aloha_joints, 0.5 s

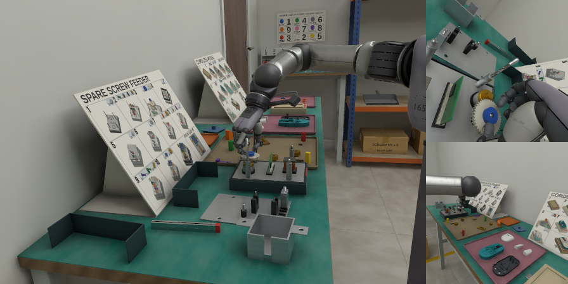R joints 104 79 73 121 -105 -52 27, 472 -213 71, -1 1 -100, 94 34 -1, 18, tips 14 18 90, 14 60 91, 5 37 61, -8 34 54. Torso joints 688. Base. Camera 880 512 369, -37 -88 -30, -91 41 -6
[1.811, 1.382, 1.268, 2.107, -1.836, -0.902, 0.474, 0.22, 0.014, 0.018, 0.090, 0.014, 0.060, 0.091, 0.005, 0.037, 0.061, -0.008, 0.034, 0.054, 0.688, 0.000, 0.000, 0.000]

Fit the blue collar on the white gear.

[1.929, 1.264, 1.357, 2.035, -1.847, -1.157, 0.785, 0.22, 0.013, 0.018, 0.090, 0.013, 0.061, 0.091, 0.005, 0.037, 0.062, -0.008, 0.034, 0.056, 0.688, 0.000, 0.000, 0.000]
